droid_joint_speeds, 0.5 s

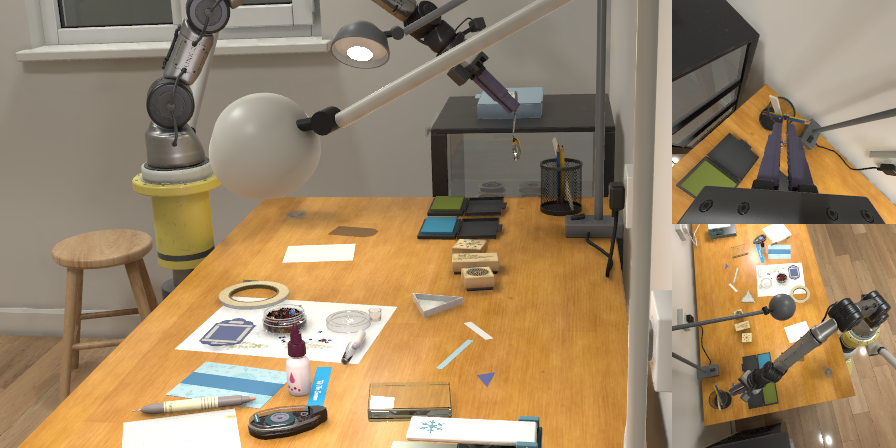R joints -21 28 20 79 134 -15 22, 623 196 965, 69 7 -72, 48 -78 39, 7. Camera 727 -1833 1351, -21 93 -29, 98 21 -6

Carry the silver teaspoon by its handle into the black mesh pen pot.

[0.10, 0.32, -0.29, -0.32, 0.77, -0.07, 0.10, 0.94]
